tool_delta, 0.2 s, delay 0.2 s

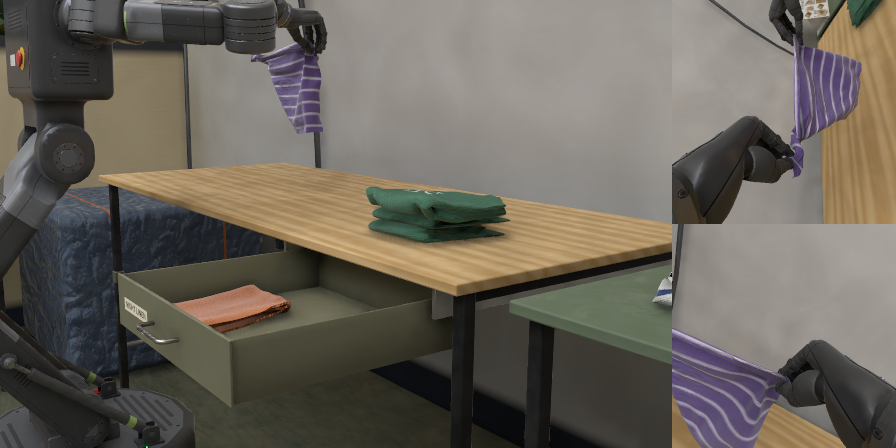R -61 -93 1938, 28 79 54, 65 -57 50, 0, tips 14 42 124, 22 51 126, 3 48 126, -13 47 122, -28 49 110. L -223 -93 2187, 43 82 38, -86 25 44, 0, tips 15 -42 124, 23 -53 126, 4 -45 124, -13 -47 122, -28 -49 109. Base. Camera 1062, 0 18 98, 100 0 0

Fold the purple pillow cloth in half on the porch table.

R502472496507499500500t508541474i495473485m503487493r500500500l500500500 L526515496499504500500t507459474i495528486m502510494r500500500l500500500 B500500500
